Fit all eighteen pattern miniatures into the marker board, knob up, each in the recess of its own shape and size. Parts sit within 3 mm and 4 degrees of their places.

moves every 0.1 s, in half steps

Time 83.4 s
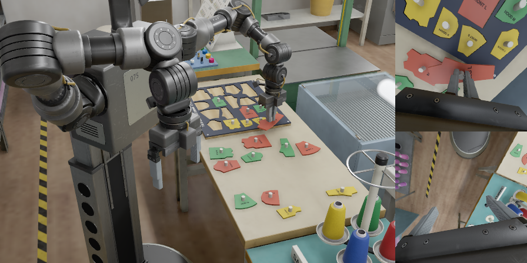C532 R488651449500600500565500576110e427575437 L575743660500600500582500558012e537642696

L504498618500462500500e442504533
L500500617502462499500e448502528
L496500618502462499500e451502523
L491500621500462500500e456500520
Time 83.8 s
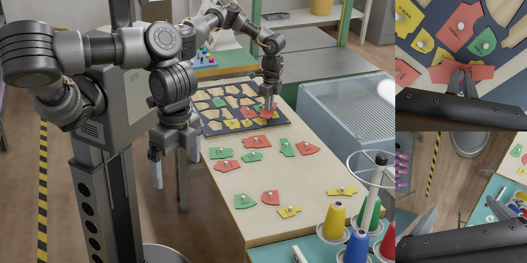C532 R488651449500600500565500576110e427575438 L575743683500600500564500577012e526643702

L487498619500464500500
L482500616502464501500
L478500615502464501500
L476500616501464498500
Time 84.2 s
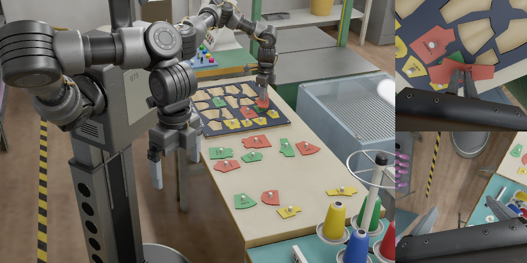C532 R488651449500600500565500576110e427575437 L572743707499600500542501591012e520642704

L471498617501464498500
L468498616502466501500
L464500612502466501500
L466502600502470501500e507514496
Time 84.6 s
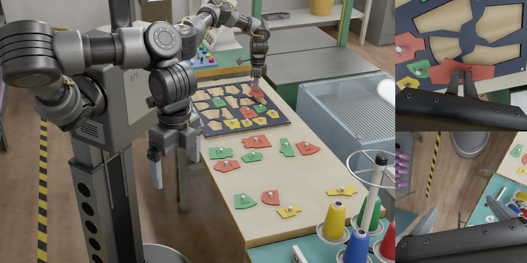C532 R488651449500600500565500576110e427575437 L565743730500600500519501598012e518642705

L468506586500474500500
L473514569500480500500
L478520552502484501500
L489520528
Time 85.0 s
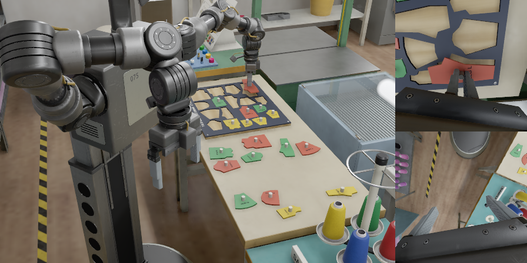C532 R488651449500600500565500576110e427575438 L560746744500600499504501600012e522646703

L496516513502496499500
L499510504
L498506501
hold
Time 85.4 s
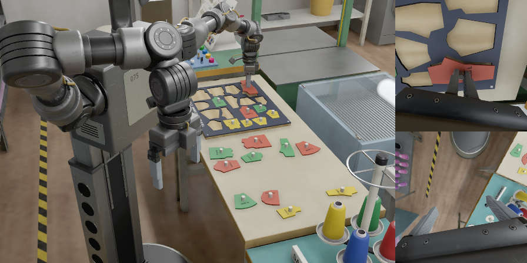C532 R488651449500600500565500576110e427575438 L559748746500600501502499600012e523648703

hold
hold
L503504503e512490495
L501512502e519480493
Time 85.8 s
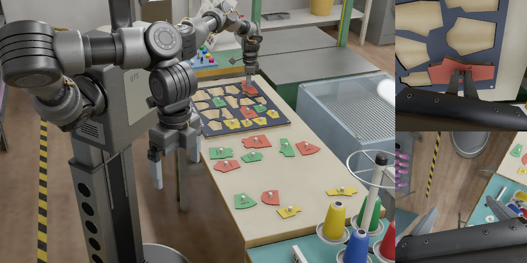C532 R488651449500600500565500576110e427575438 L560749747500600501502499600012e523647703

L498514499e521476494
L497512497e517484493
L498510499e519492491
L499510498498500499500
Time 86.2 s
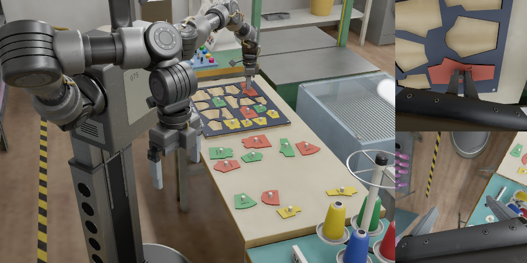C532 R488651449500600500565500576110e427575437 L559751746500600500502500600012e527643701

hold
hold
L500502500
hold
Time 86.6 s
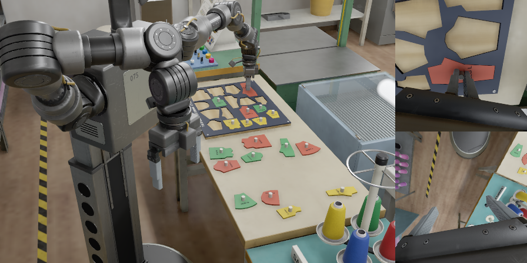C532 R488651449500600500565500576110e427575437 L559752746500600500502500600012e529643700

hold
hold
L500502500500500500521
hold
hold
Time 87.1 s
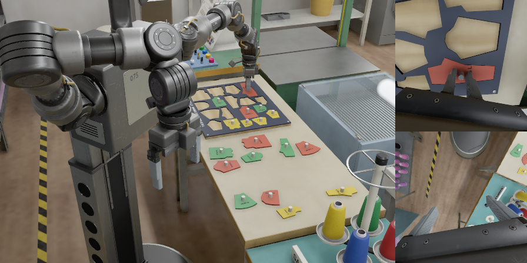C532 R488651449500600500565500576110e427575437 L559752746500600500502500600028e529643700

hold
hold
hold
L500496500
L500486500
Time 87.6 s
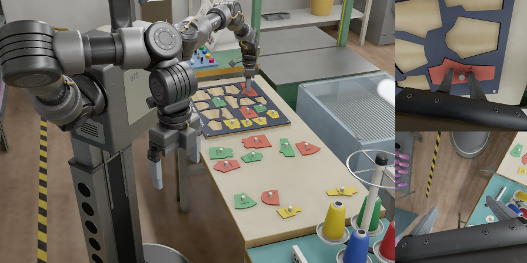C532 R488651449500600500565500576110e427575437 L559752746500600500502500600033e529643700

L501474490500502500500
L504462472500510500500
L513462441500520500500
L520474412500528500500
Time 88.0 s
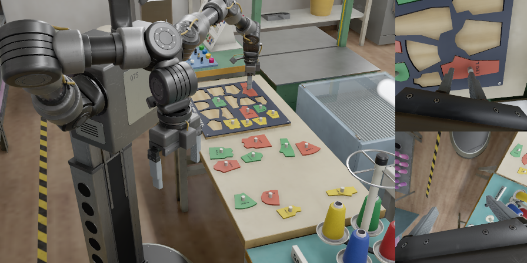C532 R488651449500600500565500576110e427575437 L561745739500600500511500599033e525636702

L526488393500534500500
L528496387498538501500
L528500385498538501500
L526502385500538500500
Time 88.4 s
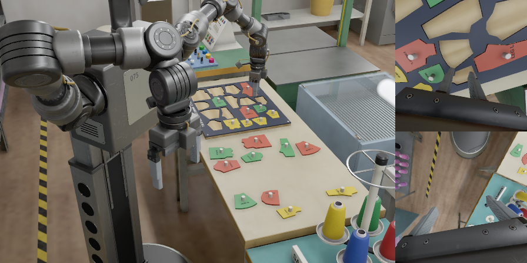C532 R488651449500600500565500576110e427575437 L566744716500600500536500593033e523630702

L524500386500538500500
L526500387498538499500
L526500387498538499500
L526502387500536500500
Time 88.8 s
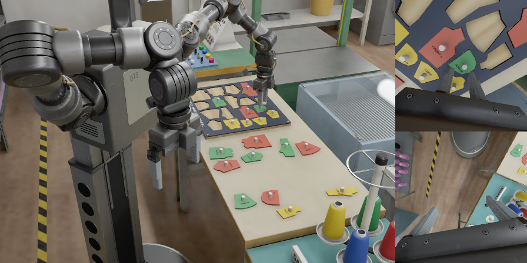C532 R488651449500600500565500576110e427575437 L570744696500600500557500583033e526631701

L525500388500536500500
L526500387499538502500
L526500387499538502500
L526500387500538500500
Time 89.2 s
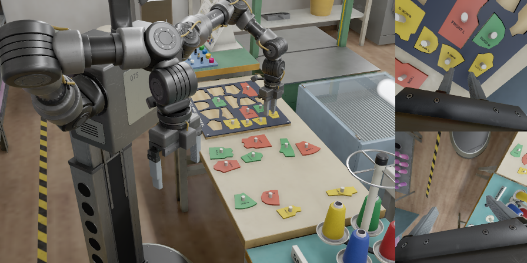C532 R488651449500600500565500576110e427575437 L576744671500600500578500563033e534636697

L526500387500536500500
L526500387500536500500
L526500387500536500500
L526500387498538499500
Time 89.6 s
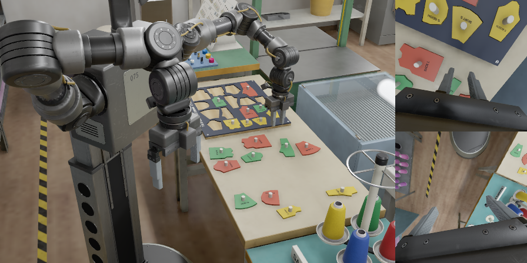C532 R488651449500600500565500576110e427575437 L581744649500600500591500541033e545645690

L524502390500536500500
L522504400500534500500
L519508414500528500500e551528442
L514514431500522500500
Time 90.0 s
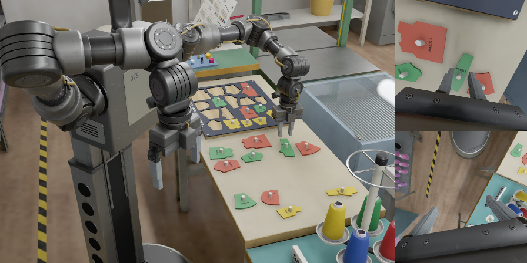C532 R488651449500600500565500576110e427575437 L586746630500600500598500520033e556653678

L509518455500516500500
L503520476
L500516492
hold
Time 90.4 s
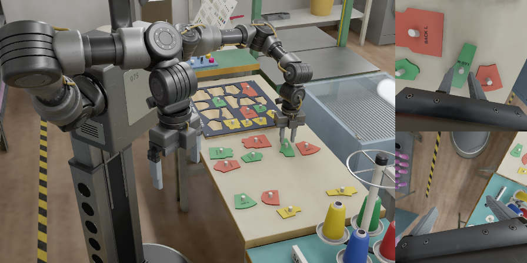C532 R488651449500600500565500576110e427575438 L586749625500600500599500515033e559656673

hold
hold
L500510500
L500520500
L500526500
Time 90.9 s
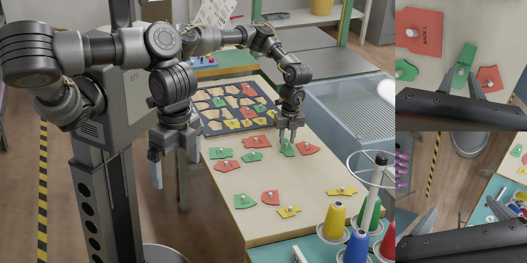C532 R488651449500600500565500576110e427575437 L586751625500600500599500515033e560657673

L500524500
L500518500
L500510500500500500468
hold
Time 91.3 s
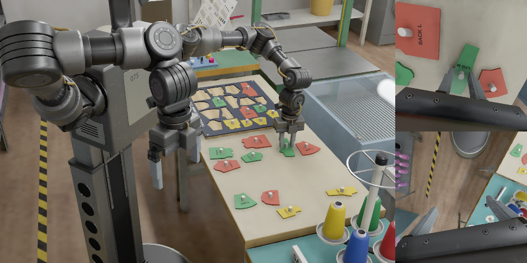C532 R488651449500600500565500576110e427575437 L586755625500600500599500515033e560658672

L500502500
hold
hold
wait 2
L500492500
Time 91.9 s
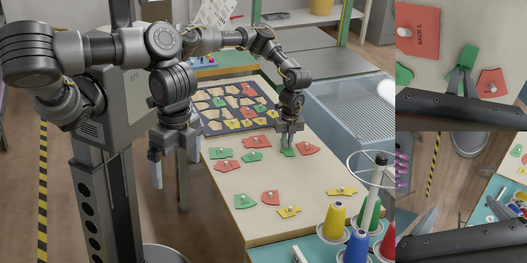C532 R488651449500600500565500576110e427575437 L586755625500600500599500515012e560658672

L499480502500502500500
L498458508500508500500
L492446514500514500500
L484448526500526500500
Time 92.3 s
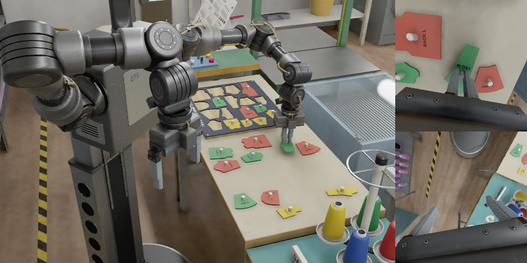C532 R488651449500600500565500576110e427575437 L586748626500600500599500510012e558655674

L478462537500534500500
L476480545500540500500
L478492546500540500500
L476498545499540502500
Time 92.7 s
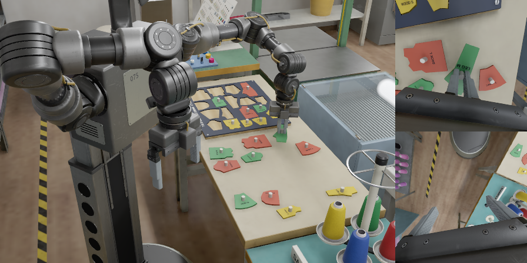C532 R488651449500600500565500576110e427575437 L582743635500600500599500485012e553650682

L476498545499540502500
L476498545500542500500
L476498545500540500500
L477500543500540500500
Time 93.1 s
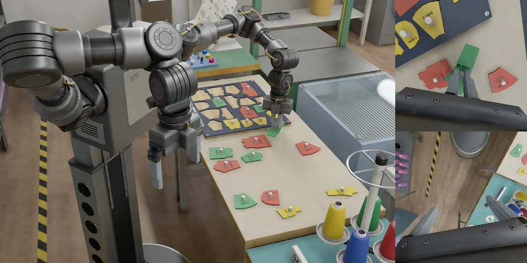C532 R488651449500600500565500576110e427575437 L577743643500600500591500458012e547646688

L476500545500540500500
L476500545500540500500
L476498545500540500500
L477498543500542500500
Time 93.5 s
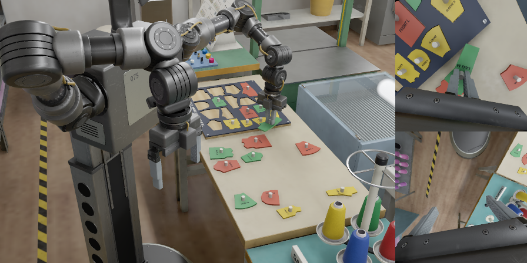C532 R488651449500600500565500576110e427575437 L572743652500600500576500434012e540642693

L476500545500542500500
L478500546500540500500
L476500545500540500500
L477498543500540500500
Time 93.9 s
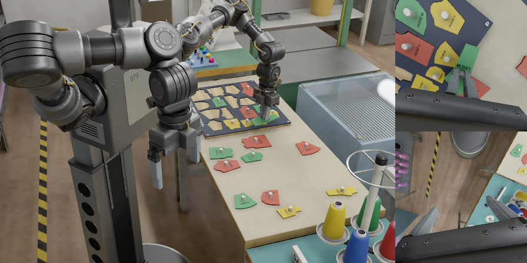C532 R488651449500600500565500576110e427575437 L568743660500600500557501418012e534637697

L476498545500542500500
L476500545500540500500e465482519
L477500543500540500500
L477498543500540500500
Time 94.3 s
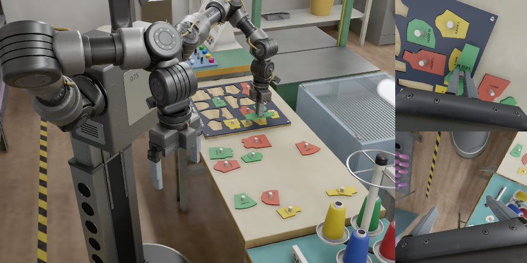C532 R488651449500600500565500576110e427575437 L563743670500600500529500404012e528633700

L476498545500542500500
L478500546500542500500
L478500546500540500500
L476500545500540500500
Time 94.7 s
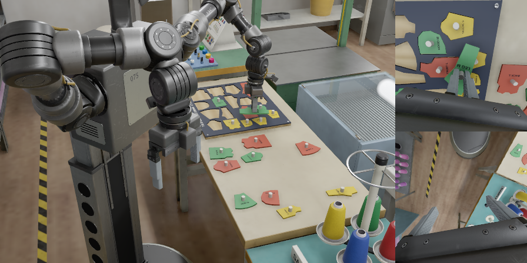C532 R488651449500600500565500576110e427575437 L559743678500600500504500400012e523629702

L476498545500540500500
L477498543500540500500
L477498543500542500500
L476500545500542500500
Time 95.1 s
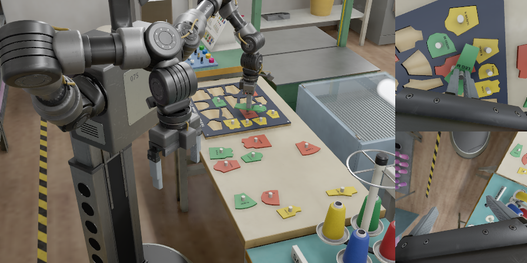C532 R488651449500600500565500576110e427575437 L555743687500600500476500403012e519624703

L476500545500540500500
L477498543500540500500
L476498545500540500500e480486504
L476500545500542500500e480488504
